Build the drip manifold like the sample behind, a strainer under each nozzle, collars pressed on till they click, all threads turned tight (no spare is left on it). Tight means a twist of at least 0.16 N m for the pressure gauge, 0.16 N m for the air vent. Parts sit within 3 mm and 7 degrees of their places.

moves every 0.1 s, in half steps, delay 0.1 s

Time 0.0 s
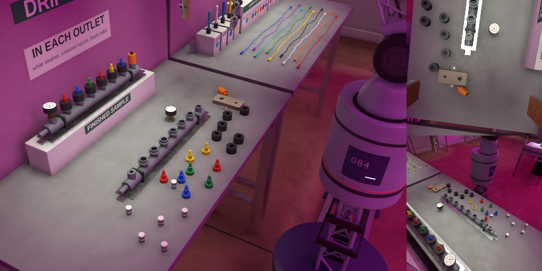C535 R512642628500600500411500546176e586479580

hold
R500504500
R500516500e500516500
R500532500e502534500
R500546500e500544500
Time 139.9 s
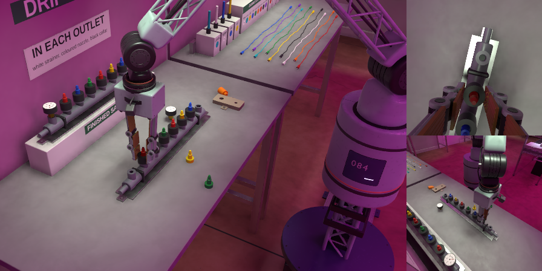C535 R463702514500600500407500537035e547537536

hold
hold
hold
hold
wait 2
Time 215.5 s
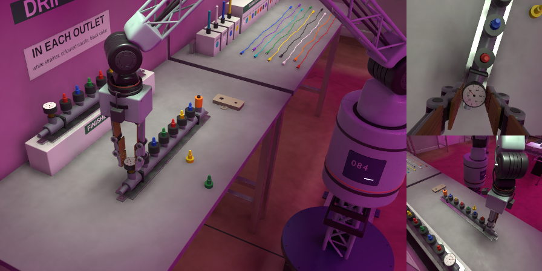C535 R456696499500600500588500453040e546541528

R500498500500580500500
R500498500500578500500
R500498500500558500500
R500498500500526500500
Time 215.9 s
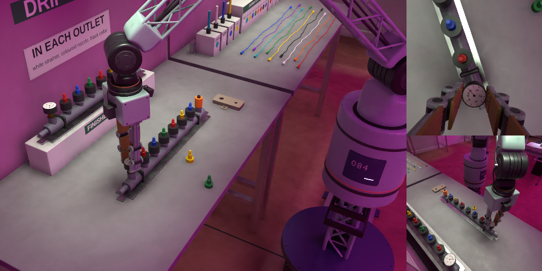C535 R456696499500600500551500414040e546541528

hold
hold
R500498500500500500511
hold
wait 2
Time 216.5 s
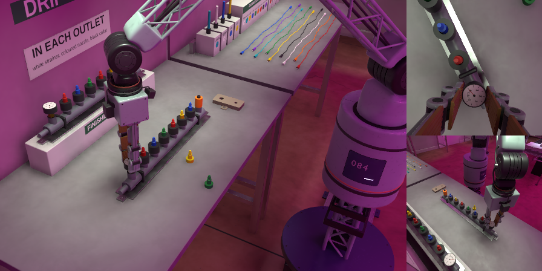C535 R456696499500600500549500413046e546541528

hold
hold
R500500500500492500500
R500500500500462500500
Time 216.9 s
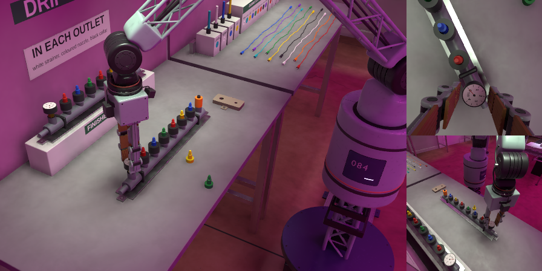C535 R456696499500600500550500413051e546541528

R500500500500434500500
R500500500500424500500
R500500500500422500500
R500500500500420500500
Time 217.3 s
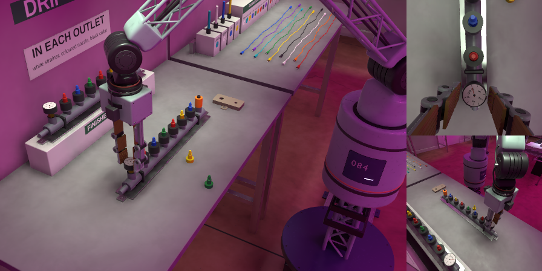C535 R456696499500600500588500453051e546541528

R500500500500420500500
R500500500500422500500
R500500500500422500500
R500500500500422500500
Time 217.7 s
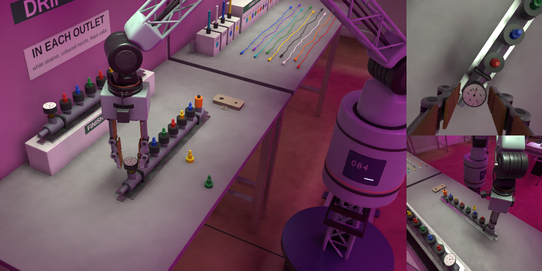C535 R456696499500600500599500513051e546541528

R500500500500422500500
R500500500500422500500
R500500500500422500500
R500500500500422500500
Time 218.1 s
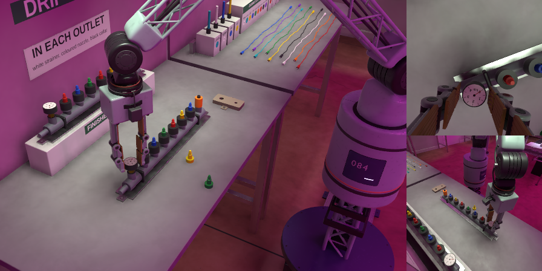C535 R456696499500600500574500567051e546541528

R500500500500422500500
R500500500502422500500
R500500500502422500500
R500500500500422500500
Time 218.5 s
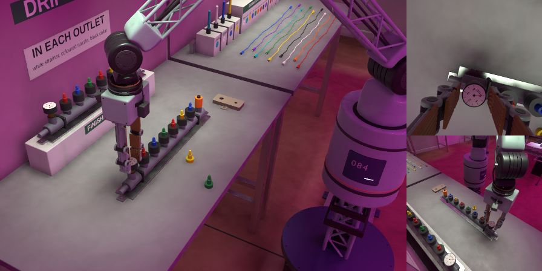C535 R456696499500600500522500598051e546541528

R500500500500422500500
R500500500500422500500
R500500500500422500500
R500500502500422500500
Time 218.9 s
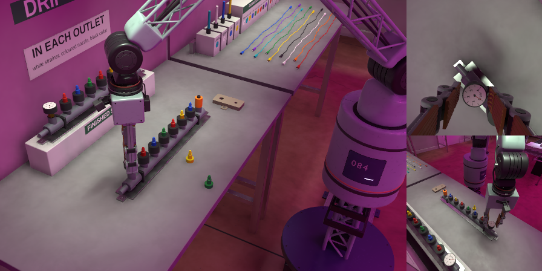C535 R456696499500600500462500593051e546541528

R500498500500422500500
R500500500500444500500
R500500500500476500500
hold
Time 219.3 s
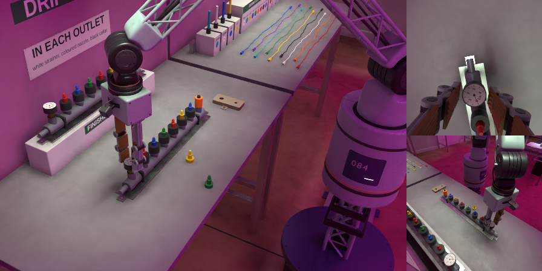C535 R456696499500600500428500570051e546541528

R500500500500500500480
hold
hold
hold
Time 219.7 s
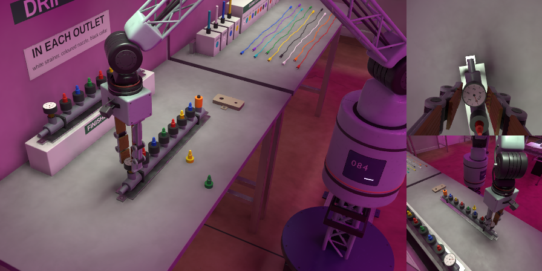C535 R456696499500600500428500569041e546541528

hold
R500500500500522500500
R500500500500554500500
R500500500500574500500
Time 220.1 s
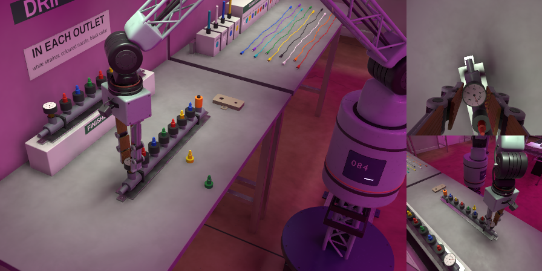C535 R456696499500600500443500582040e546541528

R500500500500578500500
R500500500500578500500
R500500500500578500500
R500498500500578500500
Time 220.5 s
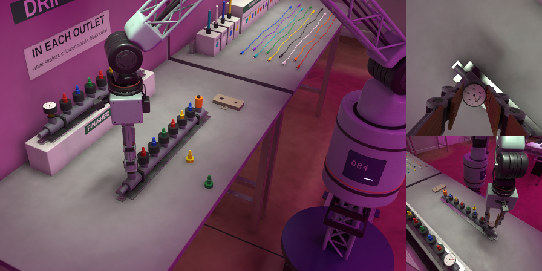C535 R456696499500600500500500600040e546541528

R500498500500578500500
R500498500500578500500
R500498500500578500500
R500498500500578500500
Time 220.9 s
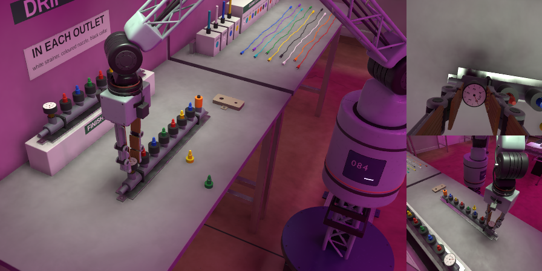C535 R456696499500600500557500582040e546541528

R500498500500578500500
R500498500500578500500
R500498500500578500500
R500498500500578500500
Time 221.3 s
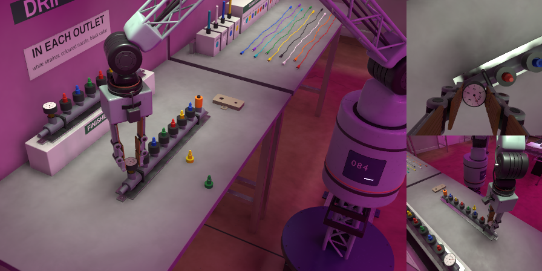C535 R456696499500600500594500535040e546541528

R500498500500578500500
R500498500500578500500
R500498500500578500500
R500498500500580500500
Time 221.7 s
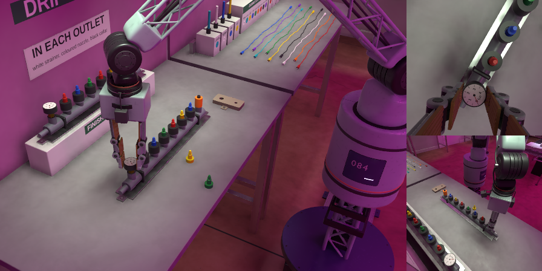C535 R456696499500600500597500476040e546541528

R500498500500580500500
R500498502500584502500
R500500502500584502500
R500500500500576500500
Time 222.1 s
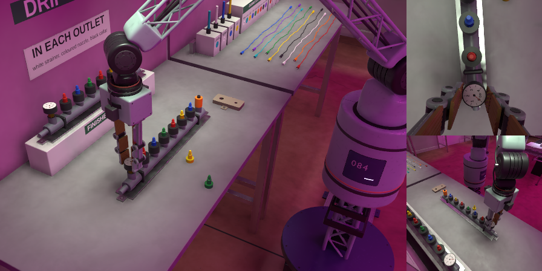C535 R456696499500600500567501426041e546541528

R500500500500546498500
R500500500500518500500
hold
hold
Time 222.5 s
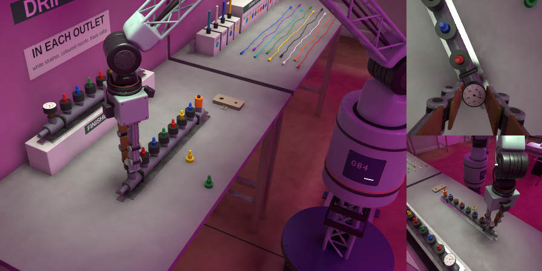C535 R456696499500600500551500414040e546541528

hold
hold
hold
R500502500
hold
hold
R500502500500502500514
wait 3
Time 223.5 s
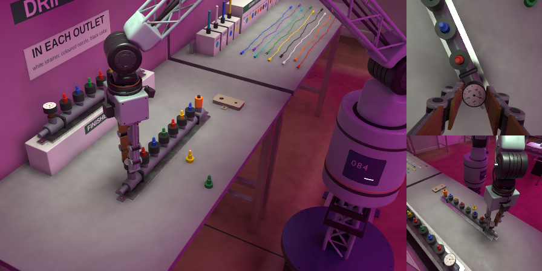C535 R456696499500600500551500414050e546541528

hold
hold
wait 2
R500476500
R500450500
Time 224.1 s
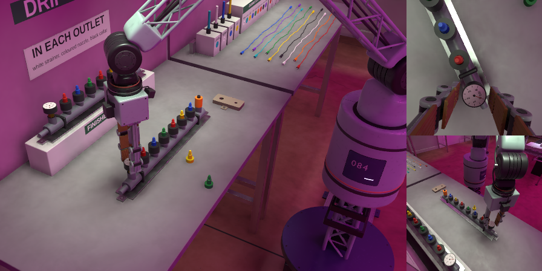C535 R456696499500600500550500414054e546540528

R502424500
R500414500
R500406500
R500408500
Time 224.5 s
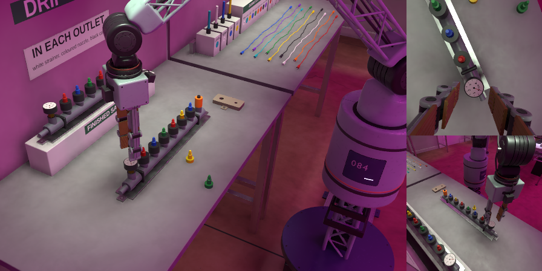C535 R456679499499600500550500414054e553532531

R500426500
R500448500
R498474500
hold
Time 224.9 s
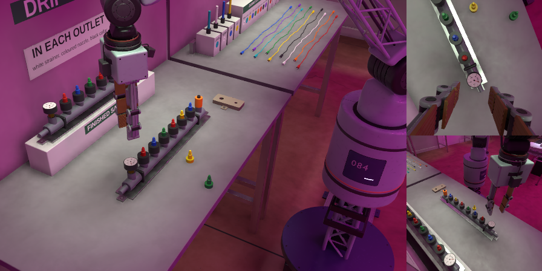C535 R456664499500600500550500414054e557528532

hold
hold
hold
hold
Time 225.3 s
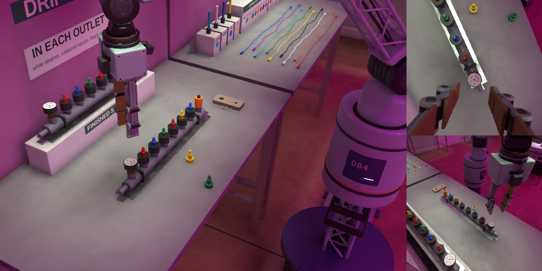C535 R456664499500600500550500414054e557528532

hold
hold
hold
hold
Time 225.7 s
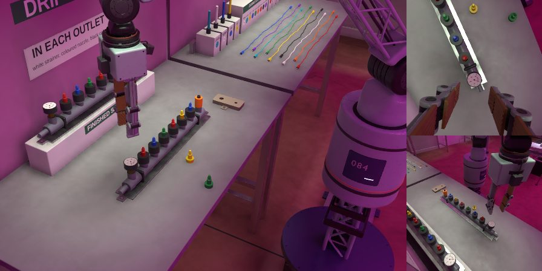C535 R456664499500600500550500414054e557528532

hold
hold
hold
hold
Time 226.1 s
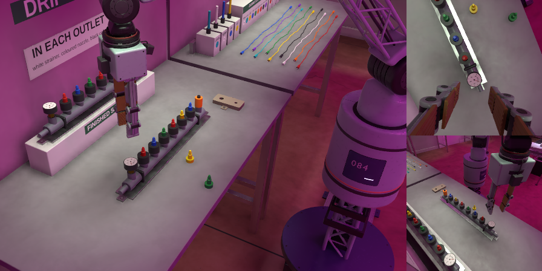C535 R456664499500600500550500414054e557528532

done
